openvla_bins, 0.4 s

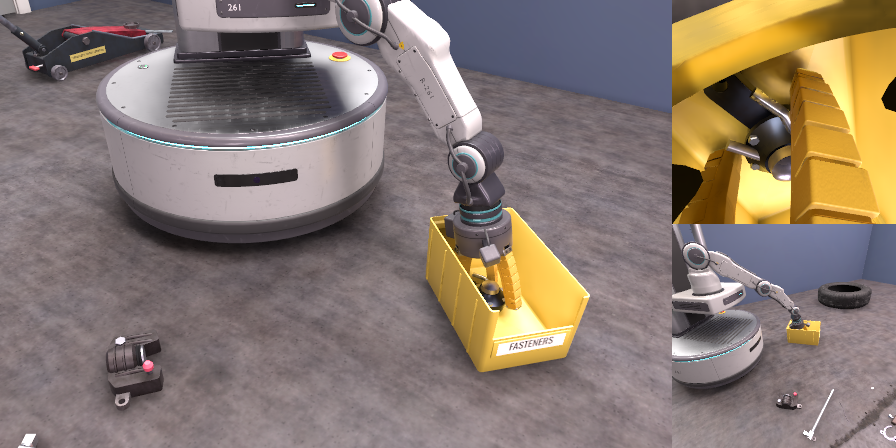R 252 120 943, 19 89 41, 97 -24 6, 70. Camera 647, 1 -83 -56

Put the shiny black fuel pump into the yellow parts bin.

128 103 112 128 128 128 176
